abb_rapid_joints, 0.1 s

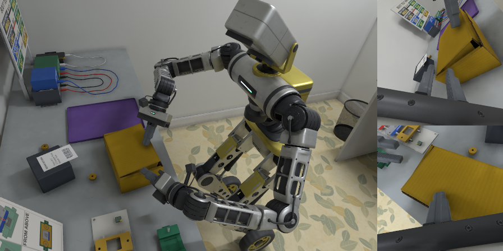R joints 65 30 -63 112 -127 76 32, 487 -8 110, 48 43 -76, 67 -75 0, 0. L joints 26 35 -15 96 -80 59 -122, 525 138 116, 40 -89 -21, -43 2 -90, 23. Torso joints 285. Base. Camera 664 689 817, -33 -68 -66, -92 38 7
T_ROB_R: MoveAbsJ [65.3,29.8,-63.2,112.3,-126.7,75.8,31.9], vmax, fine, tool0;
T_ROB_R: g_MoveTo 0.0;
T_ROB_L: MoveAbsJ [26.5,35.1,-14.8,96.1,-79.6,59.0,-122.0], vmax, fine, tool0;
T_ROB_L: g_MoveTo 23.3;
Set_torso [284.7];
Set_base [0.0,0.0,0.0];

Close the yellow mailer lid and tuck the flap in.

T_ROB_R: MoveAbsJ [63.7,30.0,-64.2,112.7,-128.5,74.7,32.4], vmax, fine, tool0;
T_ROB_R: g_MoveTo 0.1;
T_ROB_L: MoveAbsJ [26.5,35.1,-14.8,96.2,-79.7,58.9,-122.0], vmax, fine, tool0;
Set_base [-0.2,0.0,0.0];
